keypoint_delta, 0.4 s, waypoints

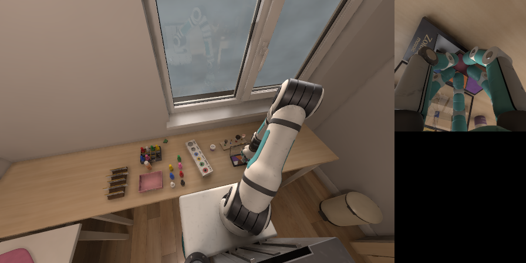R 354 863 444, 0 100 0, -100 0 9, 20, tips 0 -18 145, 19 -6 145, 12 14 145, -13 13 144, -17 -3 145. Base. Camera 908, 0 77 63, 100 0 0

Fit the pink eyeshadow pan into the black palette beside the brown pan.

R496505503495498494524500492t500504498i492503496m494494496r506496496l508501496 B500500500
